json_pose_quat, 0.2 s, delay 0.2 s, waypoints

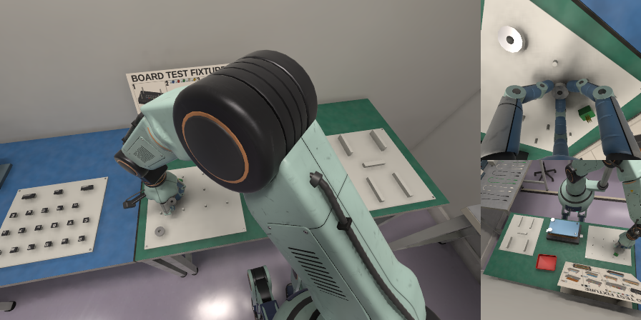R 348 368 20, 0 0 -100, 100 2 0, 25, tips 0 -22 146, 17 9 146, -18 10 146. Base. Head -10 56. Camera 50 198 643, 55 -10 -83, -17 -98 0
{"arm": {"position": [0.348, 0.368, 0.020], "rotation": [0.000, 0.700, 0.714, -0.002], "gripper": 0.025, "thumb": [0.000, -0.022, 0.146], "index": [0.017, 0.009, 0.146], "middle": [-0.018, 0.010, 0.146]}, "base": [0.000, 0.000, 0.000], "head": [-0.175, 0.976]}

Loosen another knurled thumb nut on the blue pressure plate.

{"arm": {"position": [0.348, 0.368, 0.030], "rotation": [0.001, 0.700, 0.715, -0.002], "gripper": 0.043, "thumb": [0.000, -0.030, 0.146], "index": [0.025, 0.014, 0.147], "middle": [-0.025, 0.014, 0.147]}, "base": [-0.001, 0.000, 0.000]}
